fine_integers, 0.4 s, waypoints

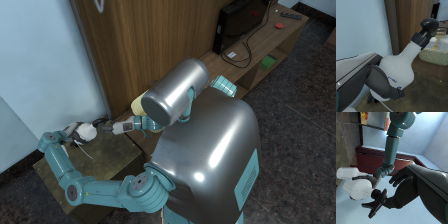R 538 60 277, 91 7 -40, 12 89 44, 47, tips 15 16 125, 21 78 125, 4 78 125. L 657 114 149, -38 -38 -85, -68 74 -3, 61, tips 15 -7 124, 21 -83 125, 4 -84 125. Base. Camera -12 404 1225, 31 -48 -82, -83 -56 1
53788,6018,27682,4192,19595,3759,4683,1516,1571,12454,2105,7755,12546,385,7752,12537,65656,11443,14871,9394,-24357,3058,6129,1496,-707,12416,2100,-8304,12510,414,-8368,12493,0,0,0

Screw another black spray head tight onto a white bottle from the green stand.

56153,3390,27682,1009,21338,4587,4771,1531,1580,12456,2102,7761,12543,388,7758,12533,68431,10896,15871,9293,-25536,1802,4688,1713,-4402,11735,1994,-5816,12121,400,-6877,12207,9,20,-2
